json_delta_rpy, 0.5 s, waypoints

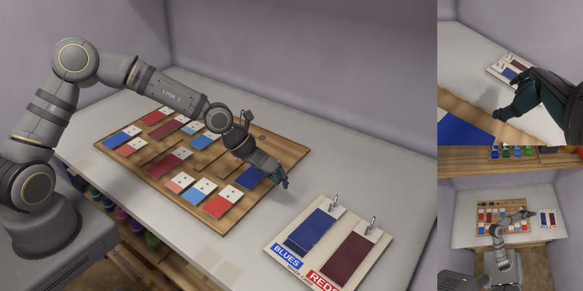R 498 -317 80, 33 -4 -94, -8 -100 2, 44, tips 12 1 104, 12 78 106, 5 37 62. Base. Camera -22 -612 651, 58 53 -62, 65 -76 -4

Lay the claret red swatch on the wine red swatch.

{"arm": {"position": {"x": 21.9, "y": 213.9, "z": -0.3}, "rotation": {"roll": 0.4, "pitch": -2.9, "yaw": 1.8}, "thumb": {"thumb_x": -0.1, "thumb_y": 0.0, "thumb_z": 0.0}, "index": {"index_x": 0.1, "index_y": 0.7, "index_z": -0.1}, "middle": {"middle_x": 0.0, "middle_y": 0.0, "middle_z": -0.6}}, "base": {"forward": 0.0, "left": 0.1, "turn_left": 0.0}}
